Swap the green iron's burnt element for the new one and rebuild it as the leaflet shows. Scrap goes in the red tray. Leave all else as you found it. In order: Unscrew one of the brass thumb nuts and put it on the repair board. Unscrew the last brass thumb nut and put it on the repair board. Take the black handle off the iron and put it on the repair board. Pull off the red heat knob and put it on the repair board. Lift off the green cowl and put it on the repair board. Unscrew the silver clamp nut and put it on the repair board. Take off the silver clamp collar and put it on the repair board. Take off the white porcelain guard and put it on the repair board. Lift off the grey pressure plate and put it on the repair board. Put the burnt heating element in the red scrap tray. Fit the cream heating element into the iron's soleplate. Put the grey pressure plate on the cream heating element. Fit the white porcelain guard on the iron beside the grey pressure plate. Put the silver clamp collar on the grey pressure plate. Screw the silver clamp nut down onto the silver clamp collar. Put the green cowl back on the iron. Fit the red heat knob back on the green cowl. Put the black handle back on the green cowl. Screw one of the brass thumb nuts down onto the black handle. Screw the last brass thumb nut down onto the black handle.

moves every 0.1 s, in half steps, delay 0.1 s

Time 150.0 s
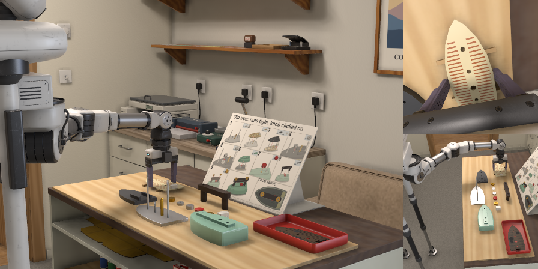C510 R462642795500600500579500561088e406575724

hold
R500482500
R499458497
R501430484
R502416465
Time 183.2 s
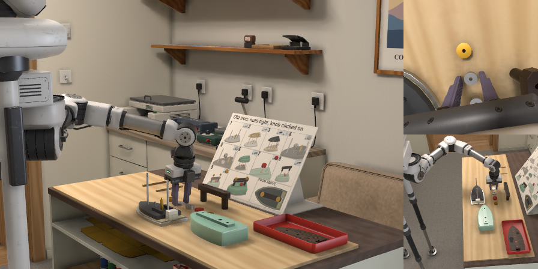C510 R482643738491599513579500561034e400565724

R498500499498500499483
hold
R500500500500500500500
hold
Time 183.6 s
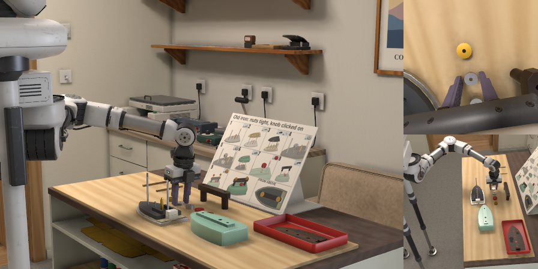C510 R481643738491599512579500561027e400565724

hold
hold
hold
R500500500500500500490
R499502502
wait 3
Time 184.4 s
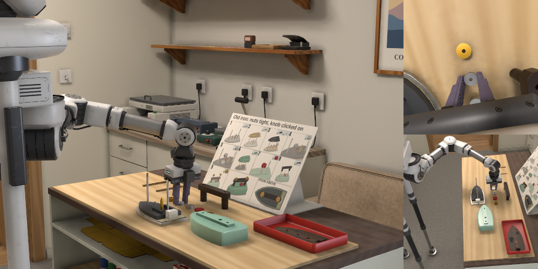C510 R482643739491599513579500561025e400565724

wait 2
R500482500
R499460497
R491438482
R478432464
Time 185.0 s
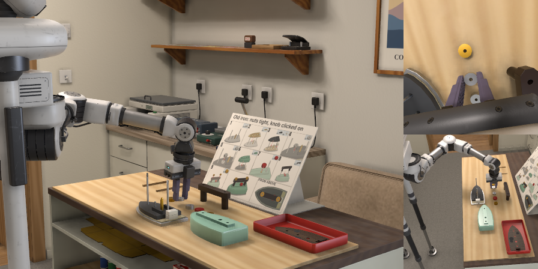C510 R481638738491599513579500561025e400563724

R464440442
R455456427
R452474420499500502500e457482493
R454486421
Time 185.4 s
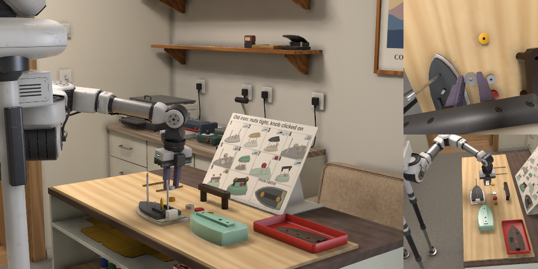C510 R474627725491599513579499561025e392555723

R457498431
R465506441
R475518457
R484524473
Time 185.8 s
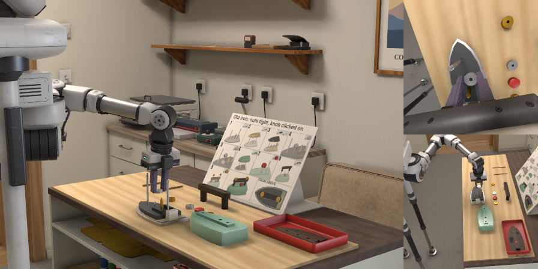C510 R466627712491599513579499561025e385553721

R492522487
R498514496
hold
R500502500
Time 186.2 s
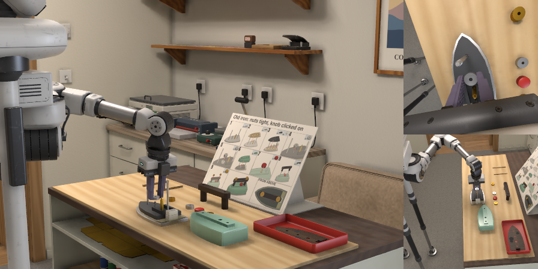C510 R465631709491599512579500561025e384555722

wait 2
R500502500
R499504502
R499506502
R500508500
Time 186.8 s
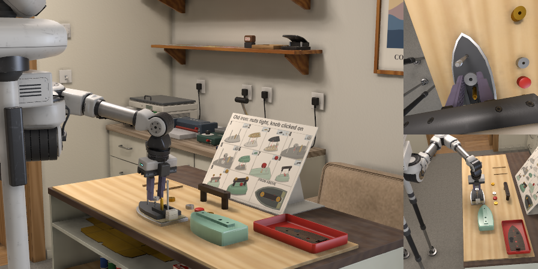C510 R464631709491599512579500561025e384555722

R500510500
R500512500
R500512500
R500512500
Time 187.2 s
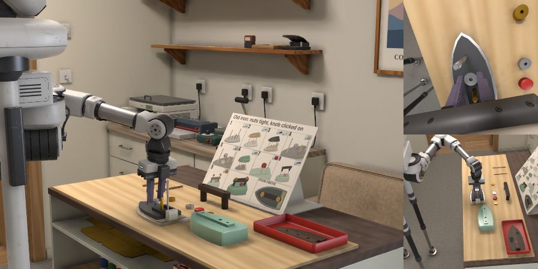C510 R464633709491599512579500561025e385556722

R500510500
R500510500
R500512500
R500512500
